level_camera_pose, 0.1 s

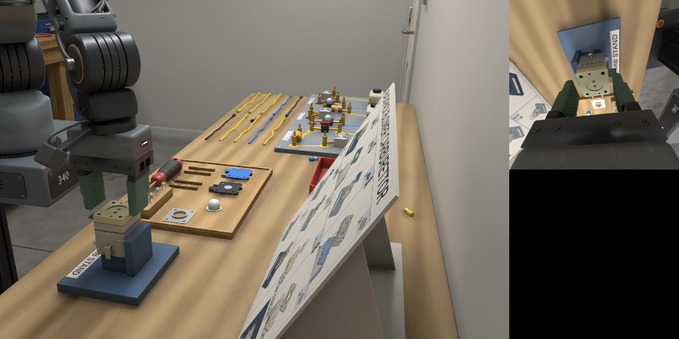R -187 284 614, 0 100 0, -97 0 25, 56. Base. Camera 1221, 0 36 93, 100 -1 0
R453571403500600500403500525056 B500500500

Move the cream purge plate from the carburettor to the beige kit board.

R453573403
